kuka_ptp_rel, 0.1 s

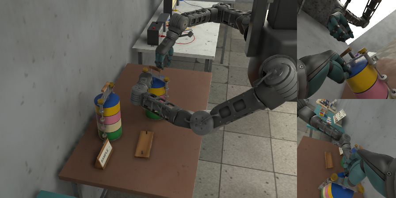R joints 61 71 -59 127 80 -62 8, 461 -203 344, 0 -1 -100, 70 72 0, 33, tips 15 23 125, 24 71 126, 6 71 126, -10 41 66. L joints 45 -1 -46 56 108 -59 -83, 541 -188 235, -6 -68 -73, 7 73 -68, 0, tips 13 -46 120, 24 -49 125, 6 -54 127, -10 -41 63. Torso joints 407. Base. Camera 430 1193 1125, 7 -81 -58, -100 -8 -1

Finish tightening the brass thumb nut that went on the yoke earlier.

R: PTP_REL {A1 -0.08, A2 -0.46, A3 0.53, A4 -2.43, A5 3.46, A6 -0.13, A7 -5.85}
R: GRIP(33.3)
